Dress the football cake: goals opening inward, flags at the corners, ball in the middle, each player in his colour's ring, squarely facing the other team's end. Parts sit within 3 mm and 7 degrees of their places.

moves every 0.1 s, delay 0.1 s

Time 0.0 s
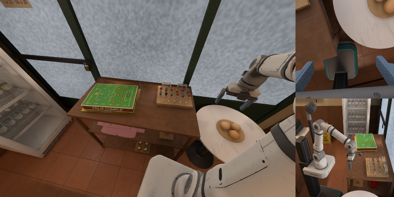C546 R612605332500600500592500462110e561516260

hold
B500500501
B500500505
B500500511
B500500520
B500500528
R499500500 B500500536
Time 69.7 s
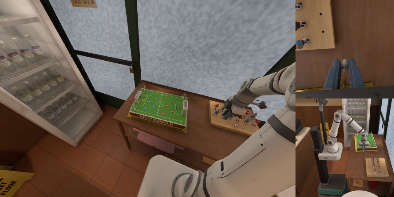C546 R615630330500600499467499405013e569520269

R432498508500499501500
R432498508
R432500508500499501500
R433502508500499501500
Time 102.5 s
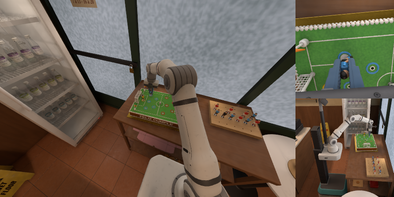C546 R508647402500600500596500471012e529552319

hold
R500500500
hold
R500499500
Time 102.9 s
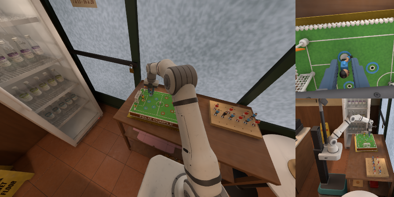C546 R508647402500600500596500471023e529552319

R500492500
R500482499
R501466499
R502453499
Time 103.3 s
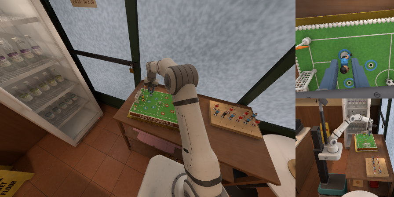C546 R508643402500600500596500471023e529551318

R507447498
R514453494500502500506
R529470489500505500500
R543488484500509500500
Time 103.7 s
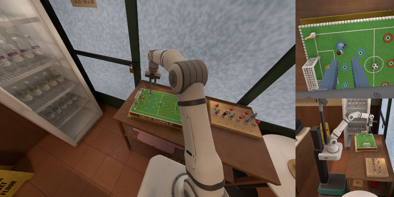C546 R512623400500600500595500469026e532545312

R556502480499514500500
R562509478499519500500
R564512476500523499500
R565512476500526499500
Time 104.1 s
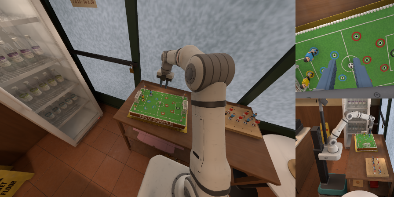C546 R534624392500600500586500450029e541536305

R565512476500527499500
R565512477500527500500
R565511476500526500500
R564510476500526500500
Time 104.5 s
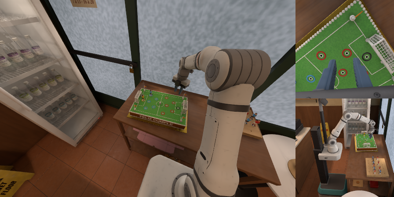C546 R561629383500600500562500421029e552531299

R565511476499526499500
R565511477499526499500
R565511476500526499500
R565510476500526500500
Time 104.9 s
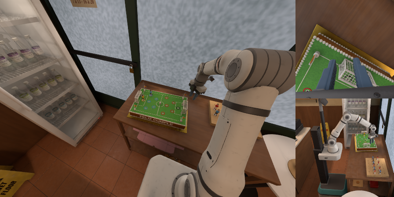C546 R587634373500600499529499404029e562530295

R565510476500527500500
R564511477500526500500
R562511477500525499500
R559511478500523499500
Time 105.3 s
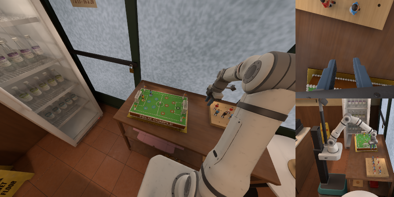C546 R613638363499600500492500400029e574532293

R550512482499519499500
R538513487499514500500
R522512492500509499500
R509511496500505499500
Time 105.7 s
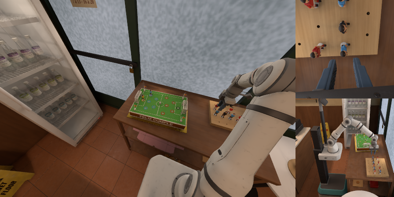C546 R632643356499600499468499405029e584535292

R501507499
R500503501
hold
hold
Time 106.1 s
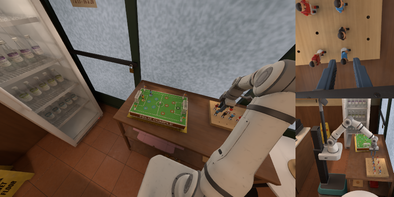C546 R633646356500600499465499406029e586537293

hold
hold
R500506500500501500500
R500514500
R500521500
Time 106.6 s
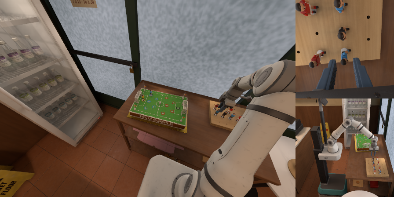C546 R634647356500600499464499407029e586537294

R500522500
R500518499
R500512500501500500480
hold
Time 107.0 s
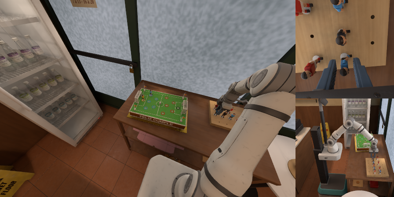C546 R633655356500600499464499407029e589540296

R500502500
hold
R500499500
R500493500
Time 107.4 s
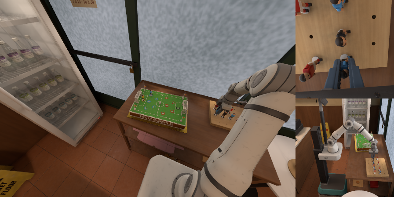C546 R634656356500600500464500407012e589541297

R500483500
R499467499
R496454500
R489446502
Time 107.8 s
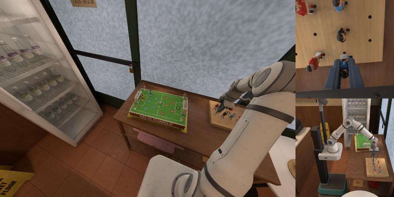C546 R633647356500600500464500407012e587538294

R478448504499499500500
R461459508499496500500
R446472511500492500500
R437484513500487501500
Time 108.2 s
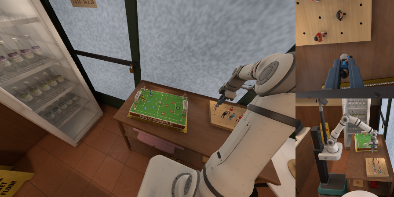C546 R622628359500600500468500405012e578530288

R434489514500484501500
R434493514500480501500
R433495514500477500500
R433496514500476500500
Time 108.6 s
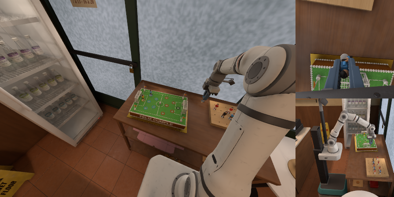C546 R595624364500600500492500400012e566526285

R433496514500476501500
R433496514500476501500
R434496514500475501500
R433497515500475500500
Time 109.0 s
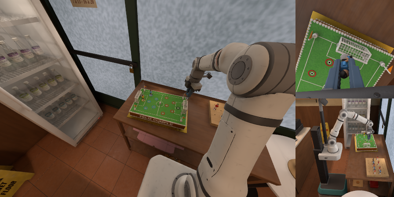C546 R568622370500600499526499403012e556524286

R433498515500476500500
R433498514500476501500
R434497514500476501500
R434497514500476501500
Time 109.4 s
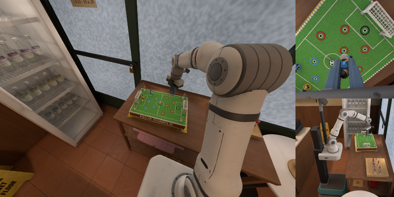C546 R541621375501600499557499418012e547526289

R434499514500475501500
R436502513500475501500
R441506513500476501500
R454518510500478500500
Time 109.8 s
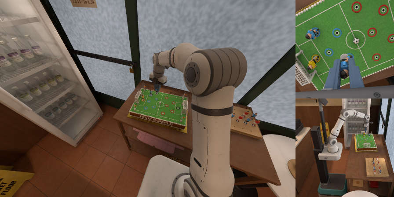C546 R514621381500600499582499442012e536530295

R469530507500480500500
R485537504500484501500
R494536502501488501500
R500527500501492501500
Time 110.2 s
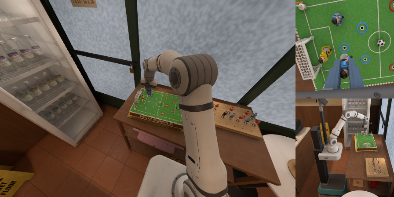C546 R503633384500600499594499466012e529536302

R500517499
R501507499500499500500
R500502500
hold
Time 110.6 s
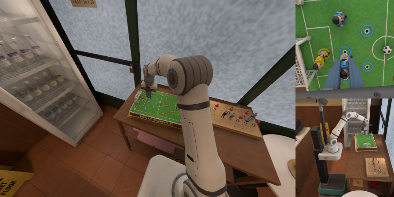C546 R503640384500600500596500471012e528538305

R500500500
hold
R501503500
R501505500
R501509500
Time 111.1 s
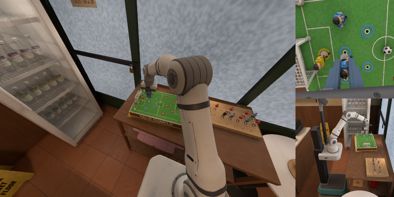C546 R503640384500600500596500471012e528538305

R500511500
R500512500
R500511500
R500508500
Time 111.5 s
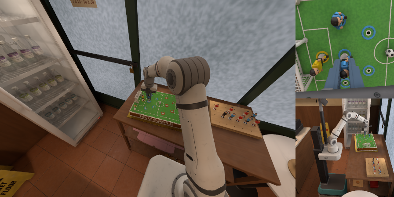C546 R503644384500600500596500471012e528540306

R500505500
R500503500
hold
hold
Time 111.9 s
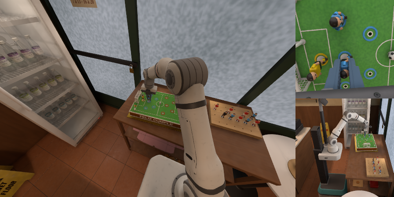C546 R503647384500600500596500471012e528541307

hold
R500499500500500500511
hold
hold
hold
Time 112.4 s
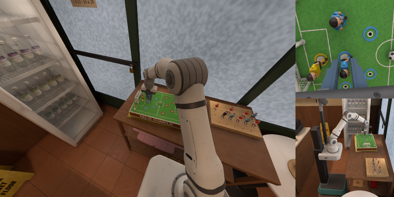C546 R503647384500600499596500471024e528541307

R500496500
R500489500
R500476499
R501461499
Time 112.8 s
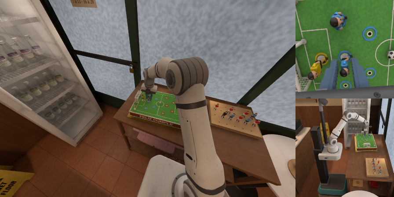C546 R503645384500600499596500471023e528540307

R504450499
R510446498
R522455494500502500506
R537471490500505500500
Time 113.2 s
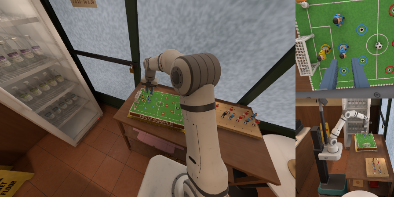C546 R505627384500600500596500471023e531534300

R552488487499509500500
R561499486500512500500
R565506485500516500500
R566509484500519499500
